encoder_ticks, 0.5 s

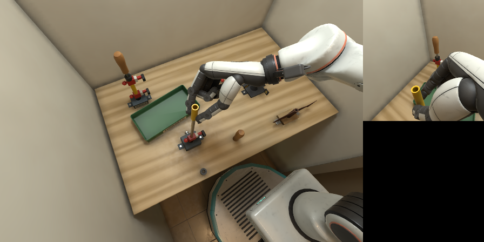R joints 4 -11 121 45 61 -48, 526 191 283, -12 69 -71, 98 18 1, 4, tips 22 48 177, 22 83 179, 9 63 94, -14 60 83, -31 58 75. Torso joints 412. Base. Camera 376 336 711, 32 -21 -92, -57 -82 -1
2093,1923,3424,2559,2744,1504,4,22,48,177,22,83,179,9,63,94,-14,60,83,-31,58,75,412,0,0,2048

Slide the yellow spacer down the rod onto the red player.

2093,1930,3439,2581,2731,1482,0,22,53,175,23,78,177,9,62,100,-14,58,89,-29,56,81,412,0,0,2048
